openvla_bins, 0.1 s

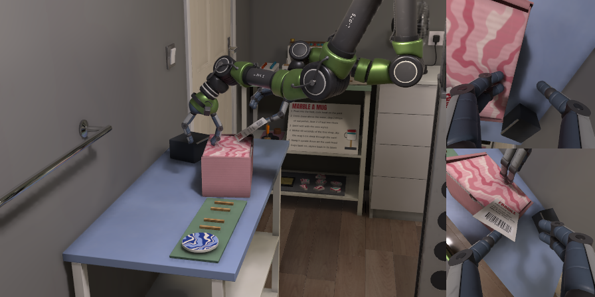R 125 -122 1857, -76 64 12, -52 -71 48, 61, tips 0 -40 145, 12 38 147, -12 38 147. L -67 -29 1766, -6 94 33, -100 -3 -9, 54, tips 0 36 145, 12 -36 147, -12 -35 147. Base. Camera 702, -2 -94 -33

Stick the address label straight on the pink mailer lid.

129 132 121 130 132 135 124 128 128 128 128 128 128 128 128 128 129 125 127 128 128 128 108 128 128 128 128 128 128 128 128 128 128 128 128
